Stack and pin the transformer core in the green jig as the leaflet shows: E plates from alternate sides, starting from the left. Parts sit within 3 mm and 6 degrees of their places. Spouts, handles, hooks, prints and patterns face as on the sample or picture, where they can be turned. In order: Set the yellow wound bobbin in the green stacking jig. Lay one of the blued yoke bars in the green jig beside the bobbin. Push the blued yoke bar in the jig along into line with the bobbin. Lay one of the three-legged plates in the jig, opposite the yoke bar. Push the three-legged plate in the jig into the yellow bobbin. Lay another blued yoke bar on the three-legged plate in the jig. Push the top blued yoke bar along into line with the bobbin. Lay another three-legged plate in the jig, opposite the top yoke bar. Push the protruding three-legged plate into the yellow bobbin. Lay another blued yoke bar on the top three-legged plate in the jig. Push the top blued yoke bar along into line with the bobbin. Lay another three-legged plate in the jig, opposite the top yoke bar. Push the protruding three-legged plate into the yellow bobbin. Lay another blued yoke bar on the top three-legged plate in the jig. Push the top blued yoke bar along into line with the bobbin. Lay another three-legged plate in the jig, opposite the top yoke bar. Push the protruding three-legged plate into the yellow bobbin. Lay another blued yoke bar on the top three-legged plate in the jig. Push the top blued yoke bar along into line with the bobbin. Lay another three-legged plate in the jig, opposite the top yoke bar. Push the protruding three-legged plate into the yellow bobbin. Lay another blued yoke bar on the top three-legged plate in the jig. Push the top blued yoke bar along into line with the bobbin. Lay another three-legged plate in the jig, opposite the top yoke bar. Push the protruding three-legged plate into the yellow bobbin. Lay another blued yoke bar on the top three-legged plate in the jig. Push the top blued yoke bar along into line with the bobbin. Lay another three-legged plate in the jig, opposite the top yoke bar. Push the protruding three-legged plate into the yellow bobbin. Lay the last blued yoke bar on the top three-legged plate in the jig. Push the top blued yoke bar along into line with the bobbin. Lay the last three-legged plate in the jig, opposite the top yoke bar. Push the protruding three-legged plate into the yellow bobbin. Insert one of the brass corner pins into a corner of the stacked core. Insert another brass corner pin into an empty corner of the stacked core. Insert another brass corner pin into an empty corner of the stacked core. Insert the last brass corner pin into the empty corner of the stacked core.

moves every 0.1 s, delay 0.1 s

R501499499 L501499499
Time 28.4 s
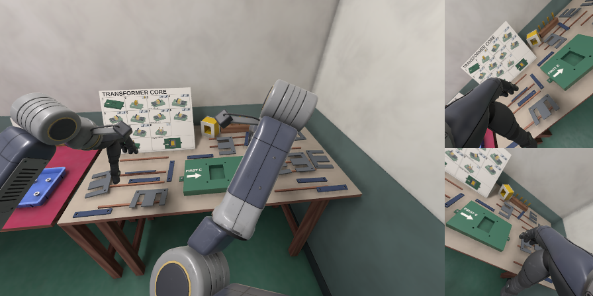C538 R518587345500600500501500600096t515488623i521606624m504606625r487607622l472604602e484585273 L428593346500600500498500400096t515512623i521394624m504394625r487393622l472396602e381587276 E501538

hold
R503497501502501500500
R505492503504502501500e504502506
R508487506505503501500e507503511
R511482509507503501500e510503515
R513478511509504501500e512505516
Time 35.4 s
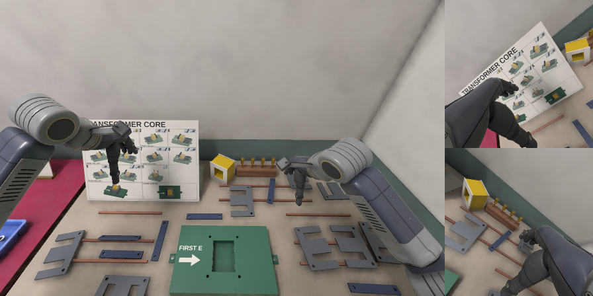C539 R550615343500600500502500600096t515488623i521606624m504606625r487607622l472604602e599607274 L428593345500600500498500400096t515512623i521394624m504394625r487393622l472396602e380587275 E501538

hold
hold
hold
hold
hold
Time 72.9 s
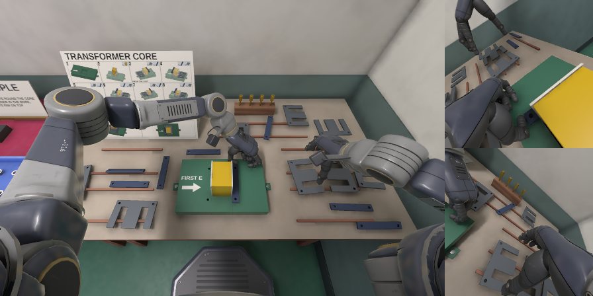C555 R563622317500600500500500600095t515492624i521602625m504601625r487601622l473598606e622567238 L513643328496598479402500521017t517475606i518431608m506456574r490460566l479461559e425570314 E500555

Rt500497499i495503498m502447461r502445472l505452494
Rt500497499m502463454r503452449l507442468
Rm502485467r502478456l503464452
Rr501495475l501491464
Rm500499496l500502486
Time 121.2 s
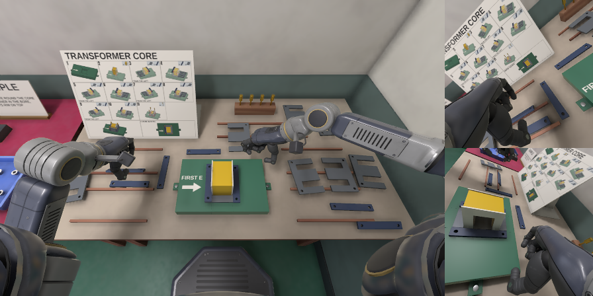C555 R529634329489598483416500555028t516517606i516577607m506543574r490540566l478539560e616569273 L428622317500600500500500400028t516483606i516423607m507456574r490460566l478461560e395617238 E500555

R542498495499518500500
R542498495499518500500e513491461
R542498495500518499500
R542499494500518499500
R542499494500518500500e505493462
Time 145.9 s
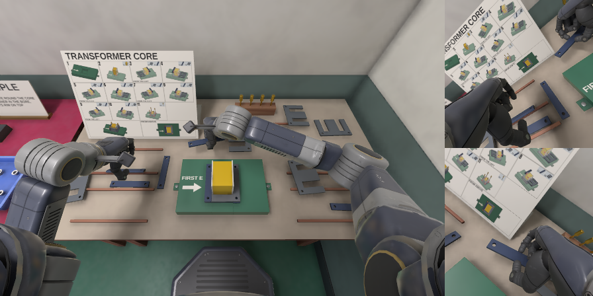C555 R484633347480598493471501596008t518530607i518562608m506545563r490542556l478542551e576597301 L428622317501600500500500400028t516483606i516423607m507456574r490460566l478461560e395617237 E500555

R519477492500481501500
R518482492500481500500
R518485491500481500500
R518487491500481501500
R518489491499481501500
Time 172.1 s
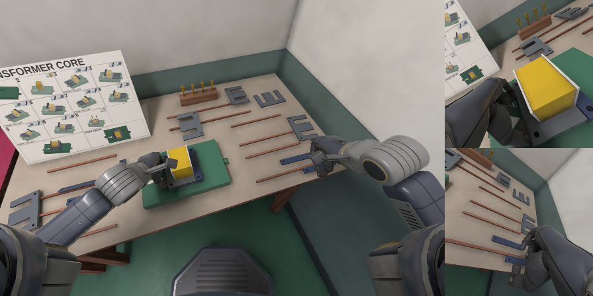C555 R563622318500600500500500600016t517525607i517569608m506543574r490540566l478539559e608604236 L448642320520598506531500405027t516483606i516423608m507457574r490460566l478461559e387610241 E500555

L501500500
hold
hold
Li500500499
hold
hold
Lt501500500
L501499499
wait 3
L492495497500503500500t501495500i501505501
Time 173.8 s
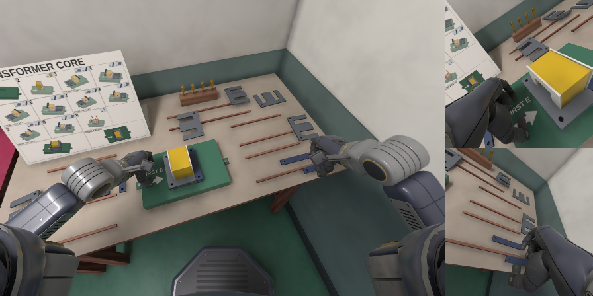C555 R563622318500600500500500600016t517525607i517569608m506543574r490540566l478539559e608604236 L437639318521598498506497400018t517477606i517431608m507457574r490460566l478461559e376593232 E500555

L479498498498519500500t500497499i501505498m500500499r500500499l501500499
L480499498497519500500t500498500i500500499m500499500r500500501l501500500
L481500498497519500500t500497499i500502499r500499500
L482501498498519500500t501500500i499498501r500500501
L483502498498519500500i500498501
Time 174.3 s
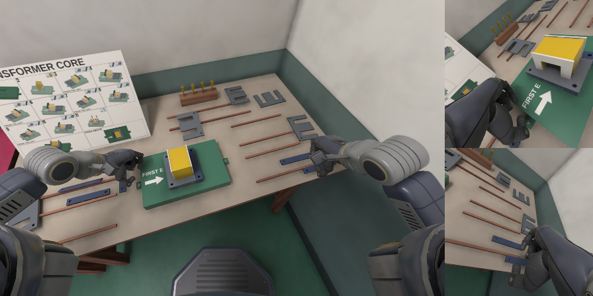C555 R563622318500600500500500600016t517525607i517569608m506543574r490540566l478539559e608604236 L425638317517598486471492405015t517475606i517433607m507456574r490460566l479461559e370575232 E500555

L484502499498519501500t500501501
L484503499498520501500
L484504499498520501500
L485505499498520501500
L485506498498519502500e499500516
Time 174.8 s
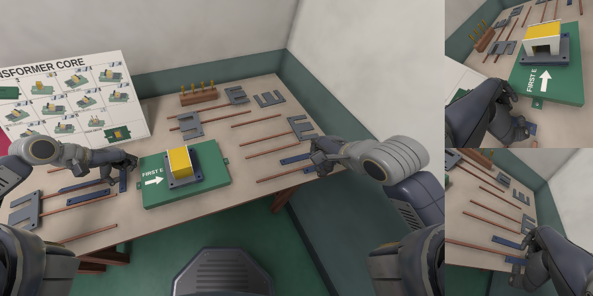C555 R563622318500600500500500600016t517525607i517569608m506543574r490540566l478539559e608604236 L416641317509597478439488422017t517475607i517431608m507456574r490460566l479461559e370576237 E500555

L486508498498517502500e499499515
L489510498499515502500
L494507499499509501500
hold
hold
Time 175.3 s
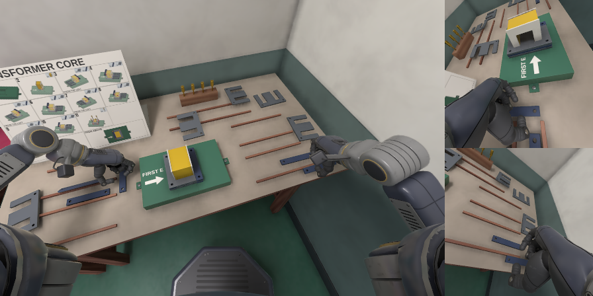C555 R563622318500600500500500600016t517525607i517569608m506543574r490540566l478539559e608604236 L411644316502597474424484437017t517475607i517431608m507456574r490460566l479461559e370576242 E500555

hold
L500506500
L500512501501500500500
L501513501
L500511500
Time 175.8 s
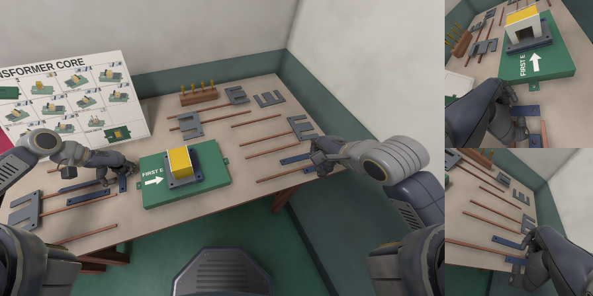C555 R563622318500600500500500600016t517525607i517569608m506543574r490540566l478539559e608604236 L411648317502597475424485437017t517475607i517431608m507456574r490460566l479461559e370579242 E500555

L497506499
L494502498
L491500499
L490499500
L487495501e498493501
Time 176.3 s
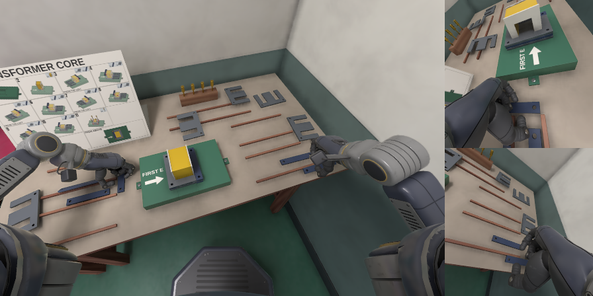C555 R563622318500600500500500600016t517525607i517569608m506543574r490540566l478539559e608604236 L408650317502597475424485437017t517475607i517430608m507456574r490460566l479461559e371580242 E500555

L486492502e498492501
L490493501i500504499
L495495499i500508497
L497493497i500511497
L497489497i501512496
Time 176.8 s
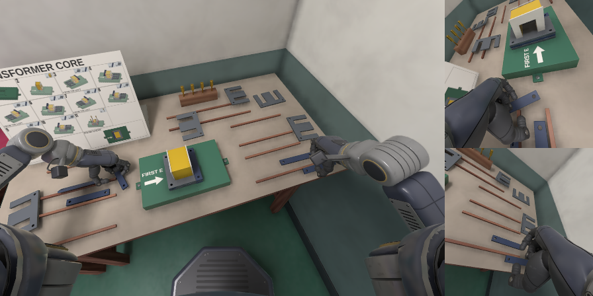C555 R563622318500600500500500600016t517525607i517569608m506543574r490540566l478539559e608604235 L405647318502597475424485437020t517476607i516425609m507456574r490460566l479461559e370578242 E500555

Li501512497
L499497499i500503499
Li499497501
hold
Li499497501
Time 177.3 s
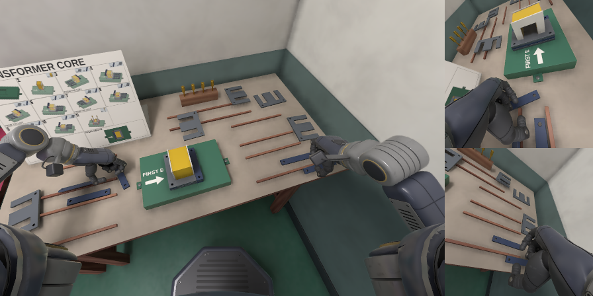C555 R563622318500600500500500600016t517525607i517569608m506543574r490540566l478539559e608604236 L404645317502597475424485437016t517476607i517432607m507456574r490460566l479461559e370577242 E500555

hold
L502499498500504500500i500499500
L504497496500510500500
L506496494500515500500
L507497492500518501500
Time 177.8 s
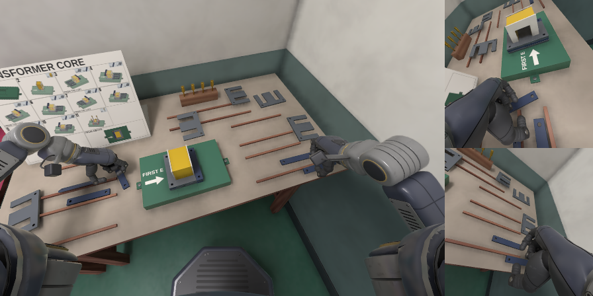C555 R563622318500600500500500600016t517525607i517569608m506543574r490540566l478539559e608604236 L405644316498597475416485447017t517476607i517431607m507456574r490460566l479461559e370577244 E500555

L507498492500519500500e499495511
L507498493500519500500
L507499493500519500500
L507499492500519500500
L507500492500519500500
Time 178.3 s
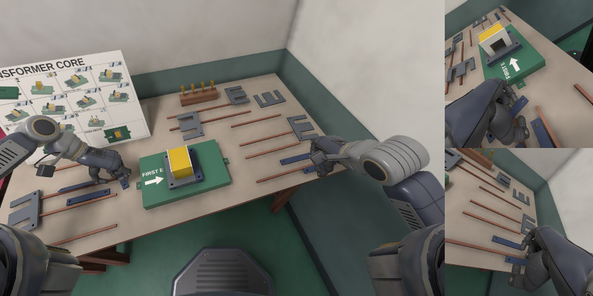C555 R563622318500600500500500600016t517525607i517569608m506543574r490540566l478539559e608604236 L409643312489597477403485480017t517476607i517431607m507456574r490460566l479461559e370575250 E500555

L507500492500519500500
L507501492500518500500e501496513
L506502493500517500500
L505502495500512500500
L502501497500506500500
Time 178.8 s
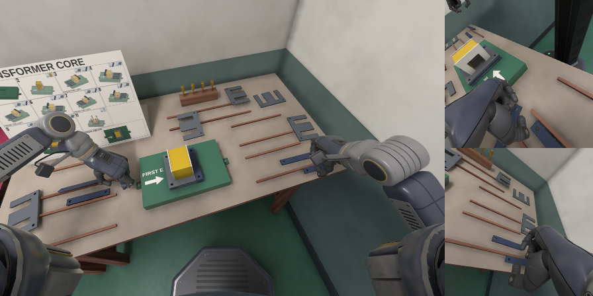C555 R563622318500600500500500600016t517525607i517569608m506543574r490540566l478539559e608604236 L412644309483597482402485511017t517476607i517431607m507456574r490460566l479461559e370575255 E500555

L500500498
hold
hold
L497497506499495496500
L494496513499490492500
L492497517500488490500
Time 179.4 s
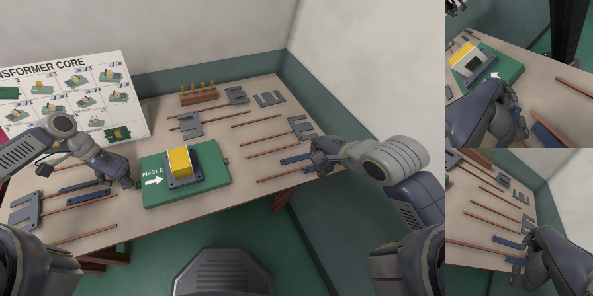C555 R563622318500600500500500600016t517525607i517569608m506543574r490540566l478539559e608604236 L411643311487597480401489508017t517476607i517431607m507456574r490460566l479461559e371576255 E500555

L491498518500487489500
L491499518501487489500
L491501518501487489500e503509502
L492503516501488490500e504511503
L493503514501489491500e504511502
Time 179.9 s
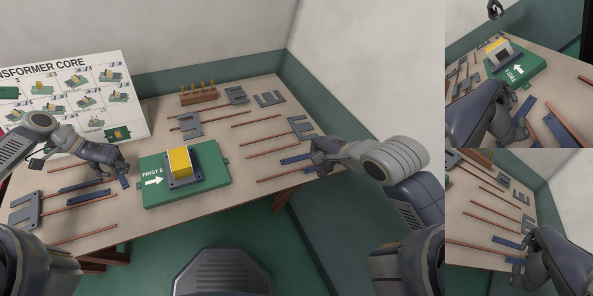C555 R563622318500600500500500600016t517525607i517569608m506543574r490540566l478539559e608604236 L407643321512597481402509484017t517476607i517431607m507456574r490460566l479461559e373583256 E500555

L496502508
L499500502501498499500
hold
hold
L500506499
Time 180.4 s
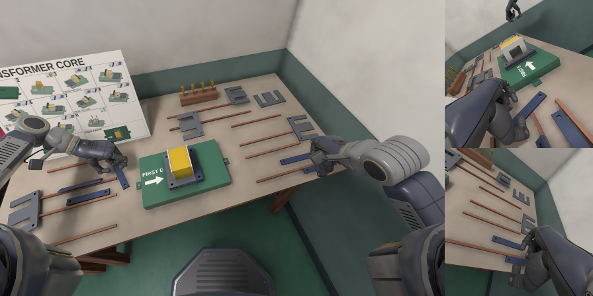C555 R563622318500600500500500600016t517525607i517569608m506543574r490540566l478539559e608604236 L406644324520597483404516476017t517476607i517431607m507456574r490460566l479461559e373584256 E500555

L501513499501501500500
L501514499
L501511500
L503506502
L505501504
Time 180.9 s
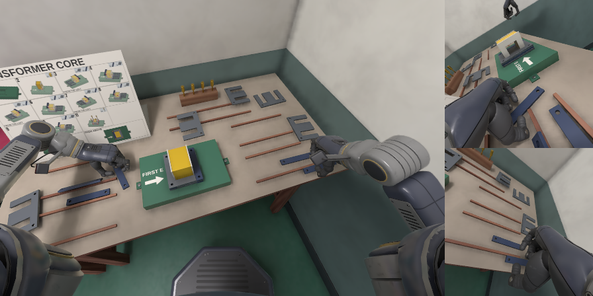C555 R563622318500600500500500600016t517525607i517569608m506543574r490540566l478539559e608604236 L406650324520597484404516477017t517476607i517431607m507456574r490460566l479461559e375588257 E500555

L506500507
L506499508
L503498505t500499500
L500497501
L499492498
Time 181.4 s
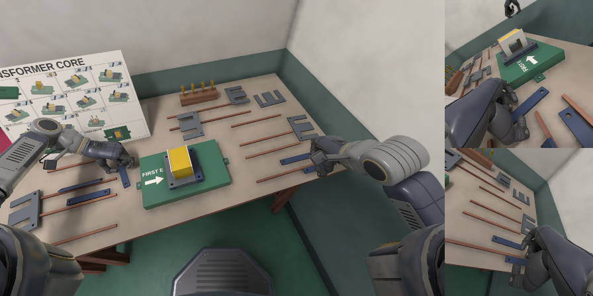C555 R563622318500600500500500600016t517525607i517569608m506543574r490540566l478539559e608604235 L408650328520597484404516477017t517475607i517431607m507456574r490460566l479461559e375588260 E500555

L500489498
L500492498
L501497499
Le499496502
hold
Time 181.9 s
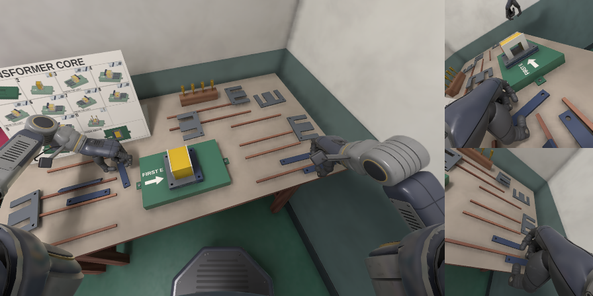C555 R563622318500600500500500600016t517525607i517569608m506543574r490540566l478539559e608604236 L408647327520597484404516477016t517475607i517431607m507456574r490460566l479461559e375586259 E500555

L500499499
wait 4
L500499499
hold
hold
L501495498499495503500
L501491497498490506500
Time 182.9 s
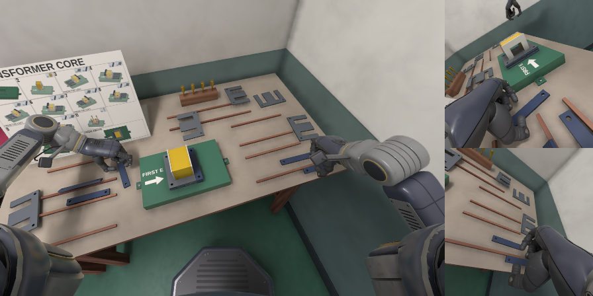C555 R563622318500600500500500600016t517525607i517569608m506543574r490540566l478539559e608604235 L408646327519597484404515476016t517475607i517431607m507456574r490460566l479461559e374585258 E500555

L501491497498487507500
L501494497498486507500
L501497497497487507500
L501499497497489506500e496490492
L501500498498493504500
